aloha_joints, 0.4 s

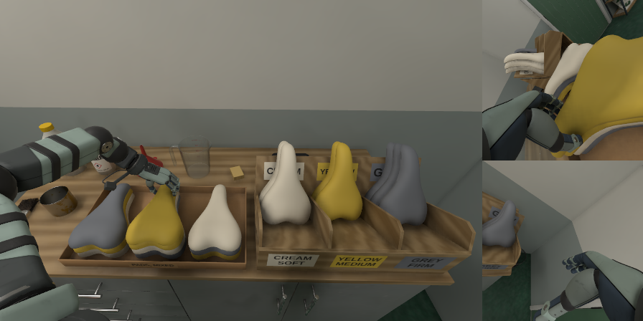R joints 167 -11 -57 96 -43 -39 15, 446 -410 1341, 1 -1 -100, 91 -42 1, 81, tips 13 -10 103, 18 89 104, 3 90 105, -11 90 102. L joints 133 70 28 79 43 -46 -139, 464 443 1004, 8 3 -100, -37 93 0, 47, tips 12 -10 105, 18 -70 105, 3 -69 105, -10 -66 102. Torso joints 806. Base. Head 23 41. Camera 131 35 1548, 69 29 -66, 39 -92 0
[2.329, 1.215, 0.481, 1.386, 0.750, -0.807, -2.431, 0.58, 0.012, -0.010, 0.105, 0.018, -0.070, 0.105, 0.003, -0.069, 0.105, -0.010, -0.066, 0.102, 2.914, -0.191, -0.991, 1.673, -0.747, -0.681, 0.269, 1.00, 0.013, -0.010, 0.103, 0.018, 0.089, 0.104, 0.003, 0.090, 0.105, -0.011, 0.090, 0.102, 0.806, 0.000, 0.000, 0.000, 0.400, 0.716]

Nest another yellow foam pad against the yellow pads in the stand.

[2.485, 1.185, 0.450, 1.392, 0.873, -0.851, -2.433, 0.36, 0.014, -0.032, 0.101, 0.018, -0.056, 0.103, 0.003, -0.061, 0.104, -0.010, -0.062, 0.102, 2.914, -0.190, -0.991, 1.673, -0.747, -0.681, 0.268, 1.00, 0.013, -0.010, 0.103, 0.018, 0.089, 0.104, 0.003, 0.090, 0.105, -0.011, 0.090, 0.102, 0.807, 0.000, 0.000, 0.000, 0.399, 0.716]
